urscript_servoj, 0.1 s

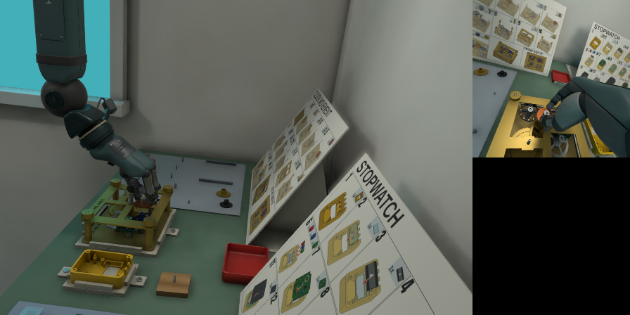R joints 33 59 120 -40 30, 486 -245 874, 28 18 -94, 54 -84 0, 7, tips 16 31 124, 16 63 125, 6 43 75. Torso joints 792. Base. Camera 258 -950 1230, 49 80 -33, 87 -49 10
servoj([0.5833, 1.0244, 2.0994, -0.6992, 0.5258])
rq_move(237)
set_thumb([0.016, 0.031, 0.124])
set_index([0.016, 0.063, 0.125])
set_middle([0.006, 0.043, 0.075])
set_torso([0.792])
set_base([0.000, 0.000, 0.0000])

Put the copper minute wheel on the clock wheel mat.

rq_move(252)
set_thumb([0.015, 0.035, 0.124])
set_index([0.016, 0.060, 0.125])
set_base([0.000, 0.000, -0.0001])
